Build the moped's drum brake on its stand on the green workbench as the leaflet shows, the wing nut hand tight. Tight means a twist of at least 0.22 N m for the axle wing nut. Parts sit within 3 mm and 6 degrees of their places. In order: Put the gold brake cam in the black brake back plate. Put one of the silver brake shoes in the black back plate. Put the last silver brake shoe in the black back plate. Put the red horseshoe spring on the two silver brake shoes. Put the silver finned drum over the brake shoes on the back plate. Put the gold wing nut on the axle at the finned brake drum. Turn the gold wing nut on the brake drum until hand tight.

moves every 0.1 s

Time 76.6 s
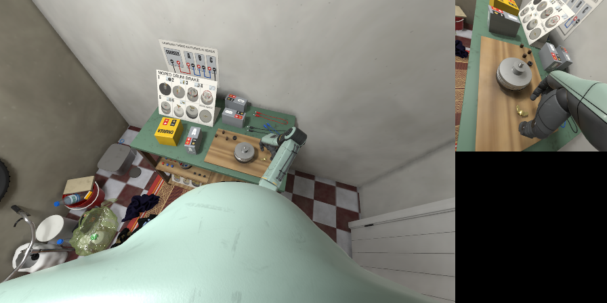C559 R559711370507599486450516585039t519516648i520595650m508553589r487548580e526659284

R511523497
R504517498499500499500
R501510499
hold
hold
hold
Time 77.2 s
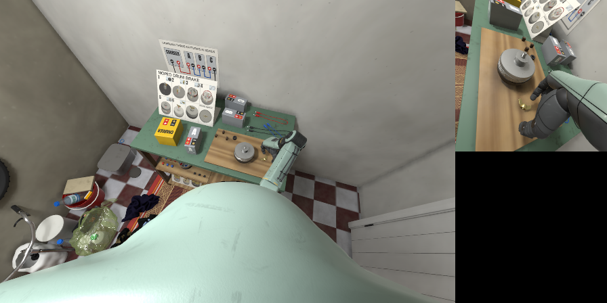C559 R561716369509598485450518585039t519516648i520595650m508553589r487548580e527659284

R500510500
R500516501
R500517501
R500517500
R500517500
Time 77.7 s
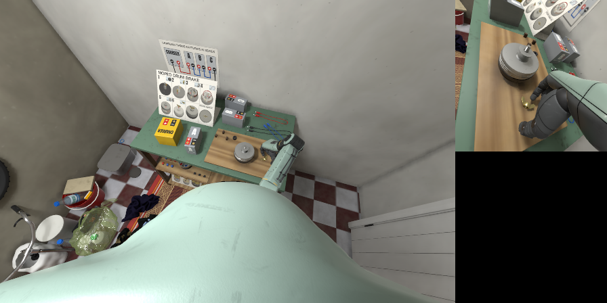C559 R561723370508598484450518585039t519516648i520595650m508553589r487548580e527658285

R500515499
R501509497
R502504495
R503501495
R503499494
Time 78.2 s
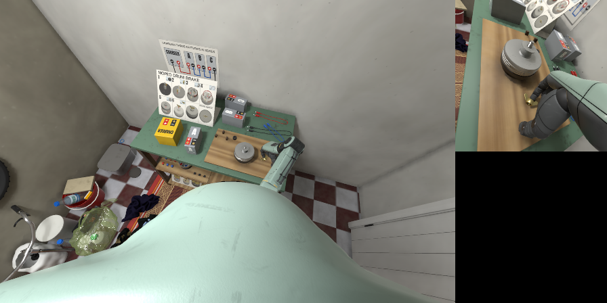C559 R562725368509598485450518585039t519516648i520596650m508553589r487548580e527659283

R503499494
R503500495
R503500495
R503500494500500500500
R503499494
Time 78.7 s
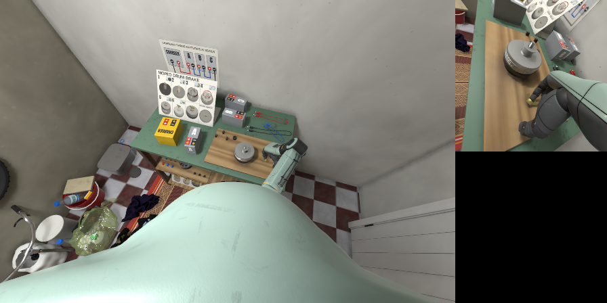C559 R564723364509598485450517585039t519516648i520596650m508553589r487548580e527660281

R502497496
R501493498
R500489499
R500488500
R500490500
